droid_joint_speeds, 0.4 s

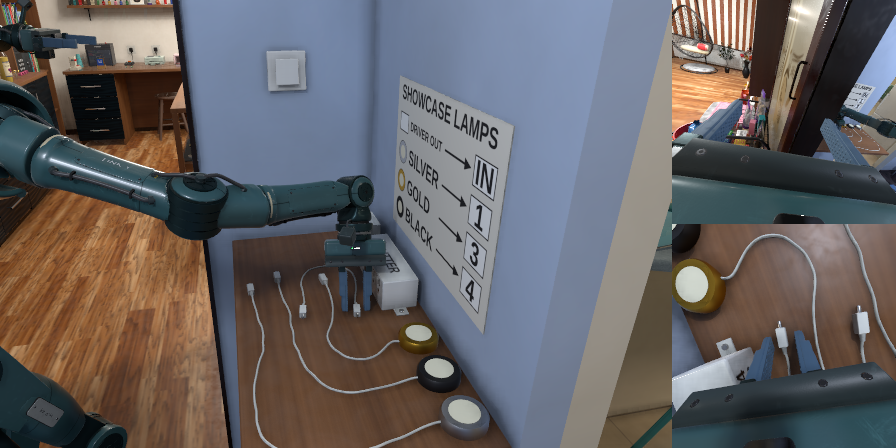R joints 38 67 -35 49 -125 96 126, 330 -696 875, -34 -18 -92, -47 88 0, 30. L joints 59 44 -23 101 -76 55 -22, 539 145 1295, 46 -88 -7, -89 -46 1, 110. Torso joints 429. Base. Camera -399 -995 1400, 82 38 -42, 42 -91 0

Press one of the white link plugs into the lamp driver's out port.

[0.00, 0.00, 0.00, 0.00, 0.00, 0.00, 0.00, 0.98, 0.00, 0.00, 0.00, 0.00, 0.00, 0.00, 0.00, 0.00, 0.000, 0.000, 0.000, 0.000]
